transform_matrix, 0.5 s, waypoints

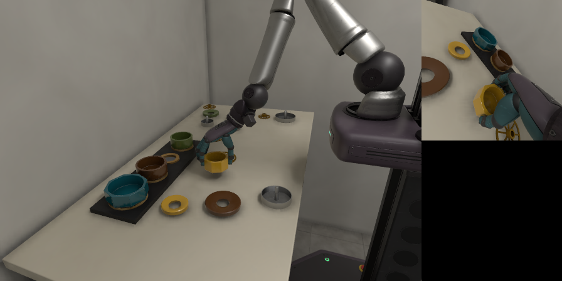R 479 128 59, 4 1 -100, 92 39 4, 71, tips 16 5 125, 21 91 125, 4 91 125, -13 86 122, -27 84 111. Base. Camera 191 835 490, 36 -83 -42, -93 -38 -5
matrix: -0.391 0.920 0.035 0.479 0.921 0.390 0.015 0.128 0.000 0.038 -0.999 0.059; gripper: 0.071; thumb: 0.016 0.005 0.125; index: 0.021 0.091 0.125; middle: 0.004 0.091 0.125; ring: -0.013 0.086 0.122; little: -0.027 0.084 0.111
base: 0.000 0.000 0.000

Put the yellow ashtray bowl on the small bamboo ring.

matrix: -0.390 0.920 0.036 0.625 0.921 0.390 0.014 0.106 -0.001 0.038 -0.999 0.069; gripper: 0.056; thumb: 0.016 0.028 0.122; index: 0.021 0.077 0.125; middle: 0.004 0.084 0.124; ring: -0.013 0.084 0.122; little: -0.028 0.087 0.110
